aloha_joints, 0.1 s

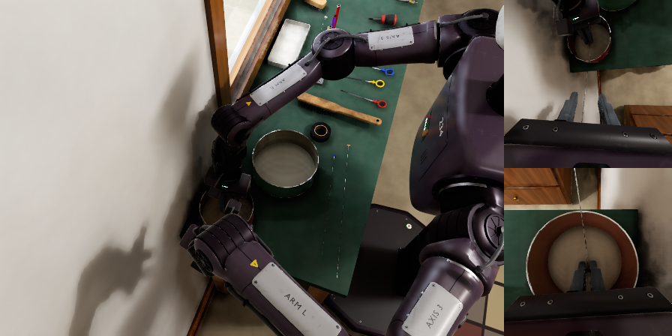R joints 76 -6 -92 46 -65 2 -130, 547 130 22, 0 33 -95, 100 1 0, 8. L joints 116 67 -112 102 -70 15 -158, 523 301 208, 22 -26 -94, -93 23 -28, 36. Torso joints 697. Camera 355 539 1103, 13 -45 -89, -96 -27 -1
[2.022, 1.169, -1.956, 1.775, -1.224, 0.258, -2.766, 0.32, 1.320, -0.104, -1.607, 0.802, -1.129, 0.041, -2.273, 0.07, 0.697]

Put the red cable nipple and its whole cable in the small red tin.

[2.013, 1.199, -1.972, 1.880, -1.175, 0.081, -2.786, 0.30, 1.321, -0.105, -1.608, 0.800, -1.129, 0.042, -2.273, 0.00, 0.697]
